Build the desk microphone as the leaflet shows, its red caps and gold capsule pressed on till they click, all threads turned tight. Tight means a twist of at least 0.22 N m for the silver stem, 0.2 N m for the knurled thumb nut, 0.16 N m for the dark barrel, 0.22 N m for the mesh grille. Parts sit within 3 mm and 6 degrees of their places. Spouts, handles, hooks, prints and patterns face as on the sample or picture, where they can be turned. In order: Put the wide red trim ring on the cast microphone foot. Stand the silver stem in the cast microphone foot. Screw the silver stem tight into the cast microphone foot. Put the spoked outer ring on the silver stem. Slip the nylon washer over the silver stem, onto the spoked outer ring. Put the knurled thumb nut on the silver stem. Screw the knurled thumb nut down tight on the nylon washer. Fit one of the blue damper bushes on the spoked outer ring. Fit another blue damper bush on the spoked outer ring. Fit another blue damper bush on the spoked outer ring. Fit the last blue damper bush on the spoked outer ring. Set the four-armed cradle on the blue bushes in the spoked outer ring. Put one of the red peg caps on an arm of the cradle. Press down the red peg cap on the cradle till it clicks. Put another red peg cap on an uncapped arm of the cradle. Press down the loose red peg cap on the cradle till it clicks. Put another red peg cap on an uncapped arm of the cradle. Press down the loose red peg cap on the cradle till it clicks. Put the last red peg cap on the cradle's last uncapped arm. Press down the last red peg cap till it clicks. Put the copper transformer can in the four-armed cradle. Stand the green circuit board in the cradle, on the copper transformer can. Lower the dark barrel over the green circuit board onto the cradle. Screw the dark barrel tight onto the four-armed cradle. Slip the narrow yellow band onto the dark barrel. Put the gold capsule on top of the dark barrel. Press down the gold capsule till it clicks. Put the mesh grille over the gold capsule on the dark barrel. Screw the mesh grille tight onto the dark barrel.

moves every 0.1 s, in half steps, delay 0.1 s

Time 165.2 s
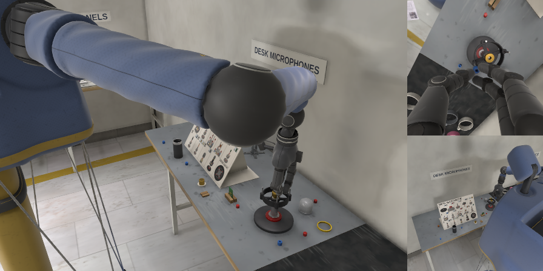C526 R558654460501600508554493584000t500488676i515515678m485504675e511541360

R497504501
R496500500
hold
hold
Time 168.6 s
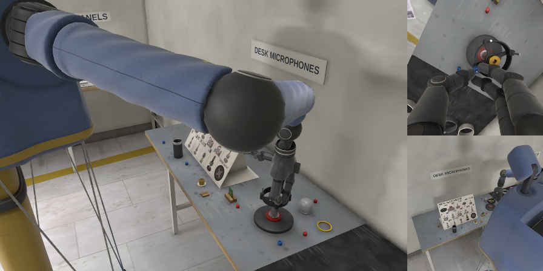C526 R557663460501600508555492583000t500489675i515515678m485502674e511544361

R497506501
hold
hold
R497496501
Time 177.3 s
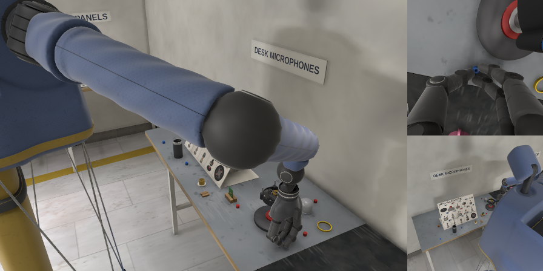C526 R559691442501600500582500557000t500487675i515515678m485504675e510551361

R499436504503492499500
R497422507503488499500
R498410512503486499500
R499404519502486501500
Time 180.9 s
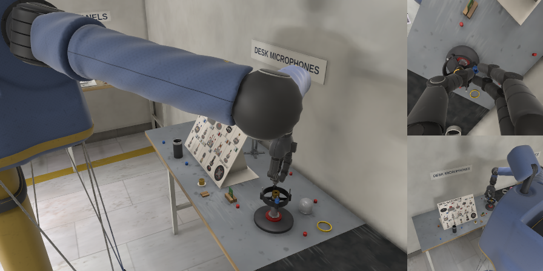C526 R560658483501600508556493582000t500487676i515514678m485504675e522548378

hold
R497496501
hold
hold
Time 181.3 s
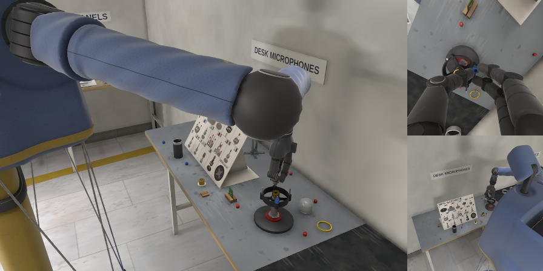C526 R560658483501600508556493582000t500487676i515514678m485504675e522548378

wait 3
R497502501t500509496i500488495m500497499
R497506501t500514494i500485494m500494498
R496510500i500484493m500494497
R496514500m500495498
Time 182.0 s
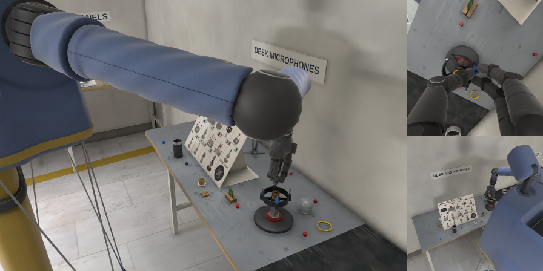C526 R560659483501600508556493582000t500488676i515514678m485501674e522549378

R497516501i500483493
R497516501
R497516501
R497516501
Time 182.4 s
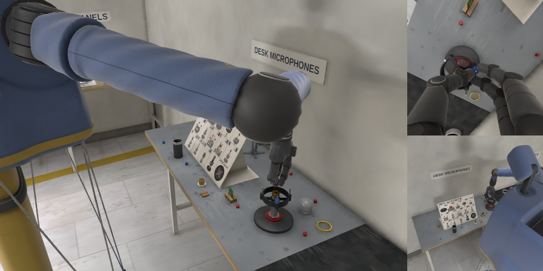C526 R560662483501600508556493582000t500488676i515514678m485500674e522550379

R496512500
R496508500
hold
hold
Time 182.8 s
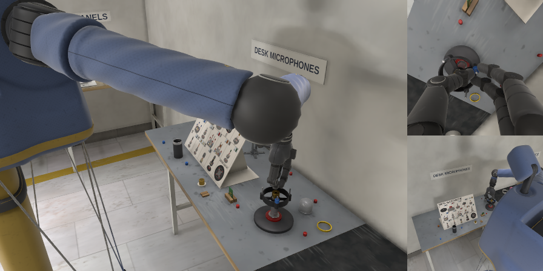C526 R560664483501600508556493582000t500488676i515514678m485500674e522551379

R497496501
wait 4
R497496501
hold
hold
hold
Rt500510496i500487495m500497499
Rt500503499i500496499m500499500
Rt500499500i500501500m500501500
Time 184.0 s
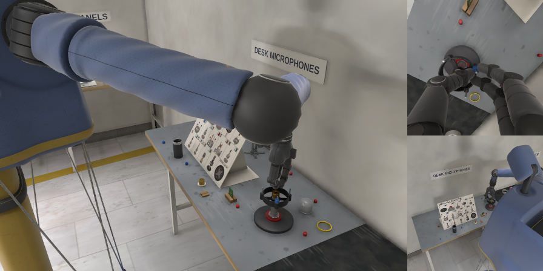C526 R561664483501600508556493582000t500487676i515514678m485500674e522551379

Rt500498500i500502500m500502500
Rt500497500i500503500m500504500
Rt500496500i500504500m500505500
hold
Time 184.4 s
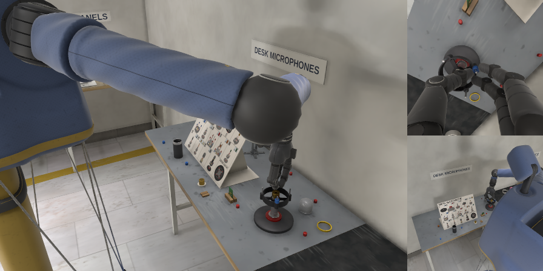C526 R561664483501600508556493582003t500484676i515517678m485503674e522551379

Rt500499500i500500499m500508501
R496496500t500497500i500501499m500511502
R496488500t500496500i500502500m500512503
R492478504500496500500m500509502
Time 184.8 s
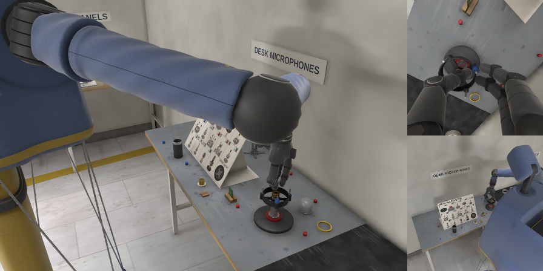C526 R560664483501600508556493582012t500481676i515518678m485513676e522551379

R478464513498494499500
R459458523498492499500m500503501
R435474538498490499500
R415498550498488499500e518494532
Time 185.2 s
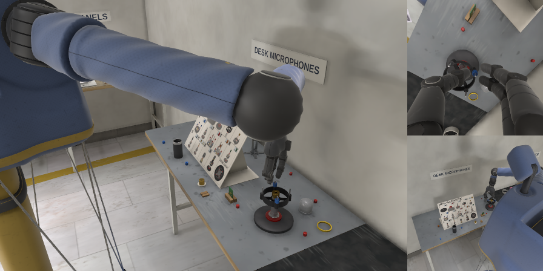C526 R555657486501600508552493585019t500478676i515520678m485520678e523549379

R404514556497488501500e524492543
R404516556497488501500e526494550
R404520556497488501500e527498555
R404518556497488501500e526504561
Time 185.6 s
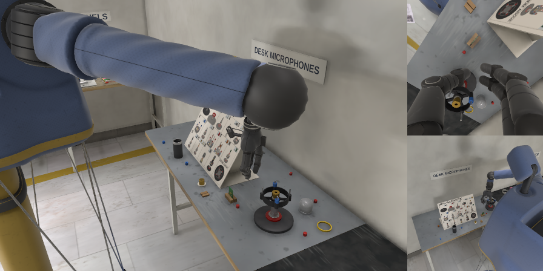C526 R536661498501600506545494589019t500478676i515520678m485520678e527548388

R404518556497488501500e529496571
R407518559497488501500e529502577
R413516568498488499500e528508585
R417518574498488499500e530498603
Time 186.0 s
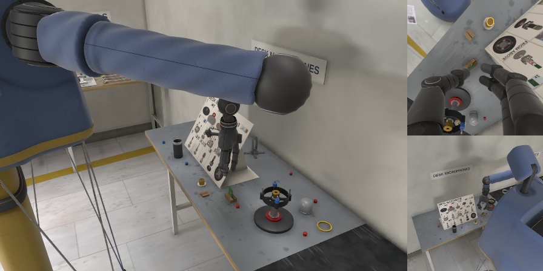C526 R517665510500600504537496593019t500478676i515520678m485520678e534548404

R421518580497488501500e528498615
R429518582497488501500e519514614
R435518589500488500500e516504619
R441518591500486500500e511490632
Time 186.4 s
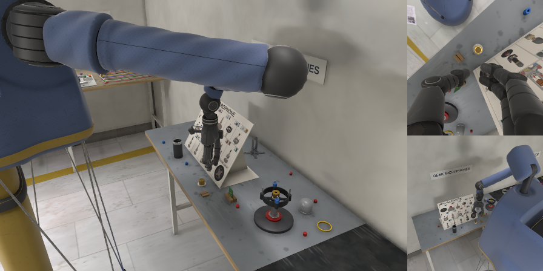C526 R501670527500600503528498596019t500478676i515520678m485520678e539549428

R445516595498488499500e504498632
R447518596498488499500e496518620
R445518595498488499500e489524615
R448516594498488499500e483522613
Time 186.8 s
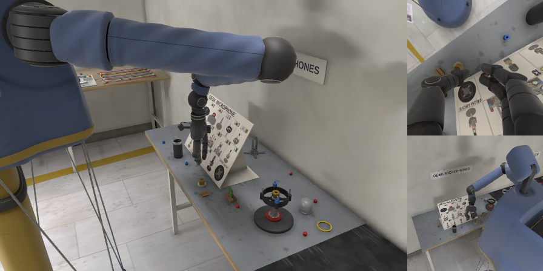C526 R490674547500600501519499598019t500478676i515520678m485520678e541549457

R451516591500488500500e479524603
R454516583500488500500e477526590
R460516568500490500500e478520575
R468518552501494498500
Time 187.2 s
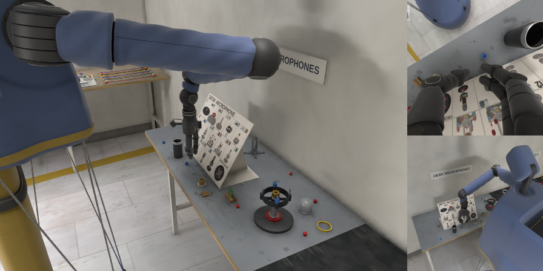C526 R482677564500600500512500599019t500478676i515520678m485520678e536554480

R482524532501496498500
R490528515
R496522505500498500500
R496516500
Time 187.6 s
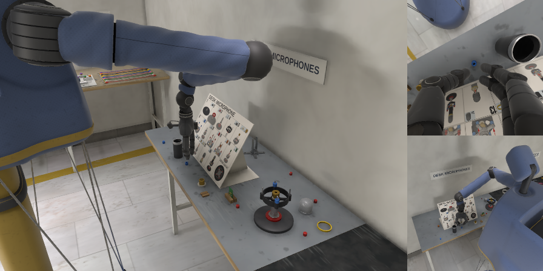C526 R477683571501600499508501600019t500478676i515520678m485520678e533558490

R497508501
hold
R497498501
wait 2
R498500499
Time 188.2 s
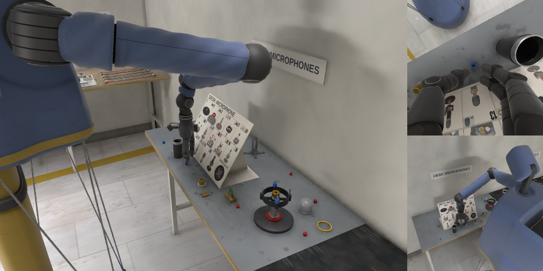C526 R477685572501600499508501600019t500478676i515520678m485520678e532559490

R498504499
R496508499
R496508499
R496508499
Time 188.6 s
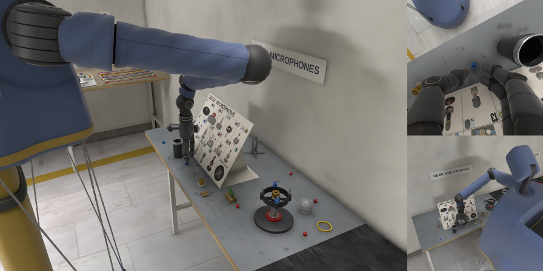C526 R477687571501600499508501600019t500478676i515520678m485520678e532560490

R496508499
R496508499
R496508499
R496508499
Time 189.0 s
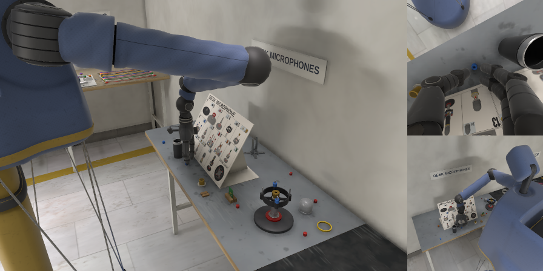C526 R477689571501600499508501600019t500478676i515520678m485520678e532562490

R498510499
R498508499
R497508501
R497508501
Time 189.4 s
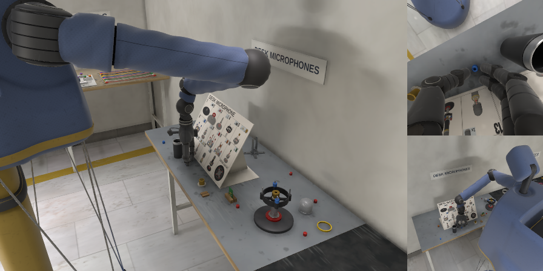C526 R477691571501600499508501600019t500478676i515520678m485520678e532563490

R497508501
R498508499e501502498
R498508499
R498496499
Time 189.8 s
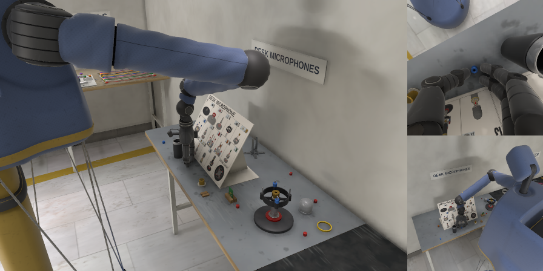C526 R477693571501600500508500600019t500478676i515520678m485520678e531564490

hold
Rm500501500
hold
hold
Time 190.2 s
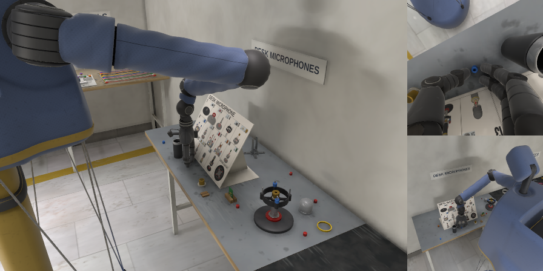C526 R477693571501600499508501600020t500478676i515520678m485521678e531564490

hold
Rt500504500i500495500m500495500
hold
Rt500504500i500495500
Rt500504500i500495500m500495500
Rt500504500i500495500m500495500
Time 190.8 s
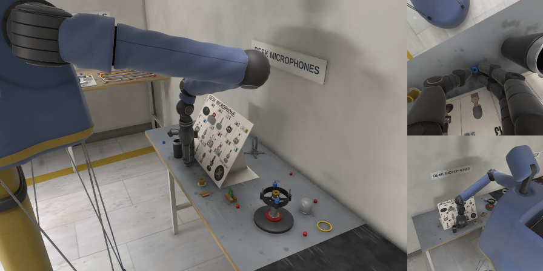C526 R477693571501600499508501600012t500482676i515516678m485516678e531564490

Rt500504500i500495500m500495500
Rt500499500i500500499m500495500
Ri500500499m500495500
Rt500502500i500497499m500499500
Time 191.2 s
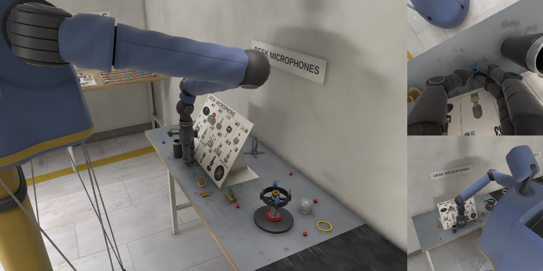C526 R477693571501600499508501600006t500484677i515514679m485511678e531564490

Rt500506498i500494499m500498499
Rt500510497i500491498m500497498
Rt500510496i500490496m500495497
hold
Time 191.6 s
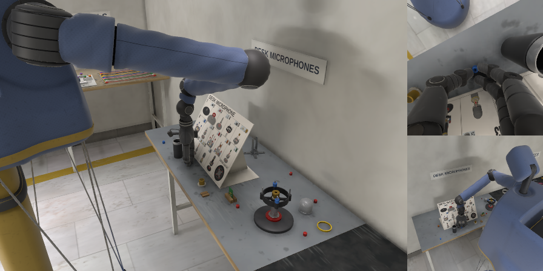C526 R477693571501600499508501600003t500486676i515514679m485508677e531564490

Ri500489496
hold
hold
R498494499
R499488497500498500500
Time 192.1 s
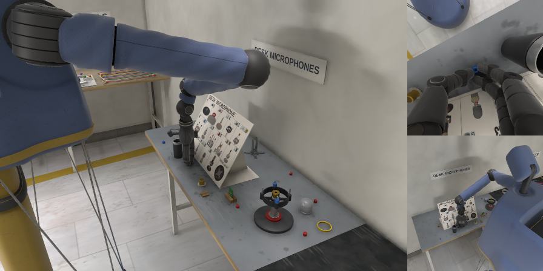C526 R477693571501600499508501600000t500487676i515514679m485504675e531564490

R503476491502494501500
R512466479502490501500
R528464459500486500500
R539470440500484500500
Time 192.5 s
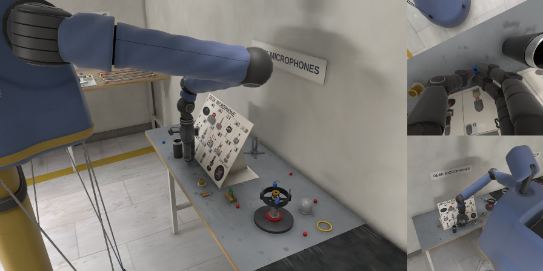C526 R479688569500600500504500600000t500487676i515514679m485504675e533561486

R551472425502482501500
R557470416501480503500i500488495
R557468415499478502500e522462389
R557468417499478502500e516460395
